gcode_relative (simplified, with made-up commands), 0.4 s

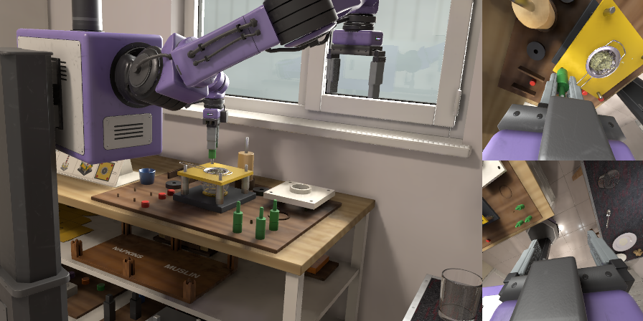R 450 -400 419, 0 0 -100, 0 -100 0, 94. L 579 200 171, 0 -1 -100, -80 -60 1, 23. Base. Camera -449 -992 515, 68 69 -24, 72 -69 4

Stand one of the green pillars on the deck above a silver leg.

T2 G91 G1 X0.1 Y0.1 Z-3.1 A0.0 B0.0 C0.0 S0.0
